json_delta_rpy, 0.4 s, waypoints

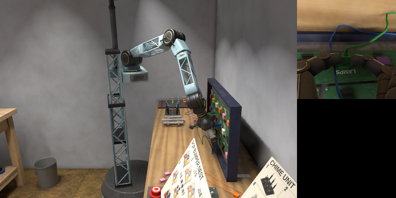R 452 -737 105, 44 -1 -90, 23 97 10, 13, tips 0 -20 157, 30 122 159, 0 16 159, -30 125 157. Base. Camera -142 -1966 753, 16 95 -28, 98 -18 -5

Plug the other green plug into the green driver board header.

{"arm": {"position": {"x": 10.8, "y": -2.4, "z": -1.4}, "rotation": {"roll": 0.1, "pitch": -0.1, "yaw": 1.2}, "grip": 0.00, "thumb": {"thumb_x": 0.0, "thumb_y": 21.9, "thumb_z": -13.9}, "index": {"index_x": 0.0, "index_y": 3.9, "index_z": -3.9}, "middle": {"middle_x": 0.0, "middle_y": -34.6, "middle_z": -25.3}, "ring": {"ring_x": 0.0, "ring_y": -0.3, "ring_z": 0.3}}, "base": {"forward": -0.1, "left": 0.0, "turn_left": 0.0}}
